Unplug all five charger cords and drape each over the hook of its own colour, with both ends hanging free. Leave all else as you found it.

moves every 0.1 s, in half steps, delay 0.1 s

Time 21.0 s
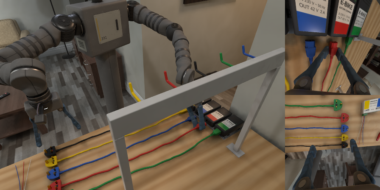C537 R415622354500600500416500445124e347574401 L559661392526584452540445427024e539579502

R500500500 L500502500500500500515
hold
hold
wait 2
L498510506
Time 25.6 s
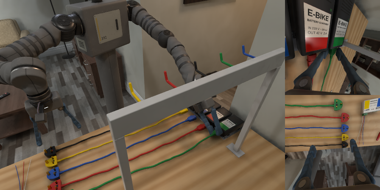C537 R415622355500600500416500445124e347573401 L576659381536572440535430438026e527586495

R504504495 L465522483
L462522483
L461522482
L458522479
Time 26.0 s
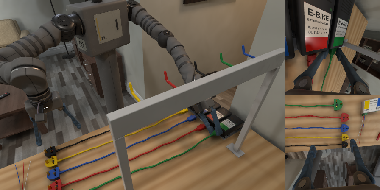C537 R415622355500600500416500445124e347573401 L576659381537572441535430438026e526587494

L456522478
R501504496 L455522477
L452522477
L449522474
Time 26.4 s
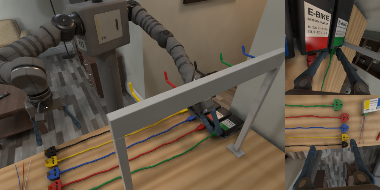C537 R415622355500600500416500445124e347574401 L576659381538572441535430438026e526587494

L447522473
L446522472
L501504496500500500500
hold
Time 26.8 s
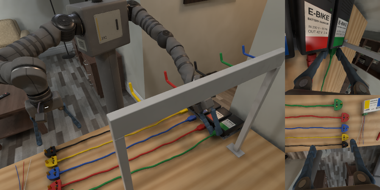C537 R415622355500600500416500445124e347574401 L576659381538571441536430438026e526587494

hold
hold
R502502497 L496506492
L496506492503502502500
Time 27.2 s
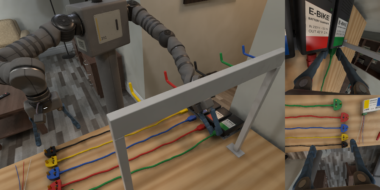C537 R414622355500600500416500446124e347573401 L576659381539570441535429439026e528586495

L489510488
L478516483
L472520480
R502504497 L472520480
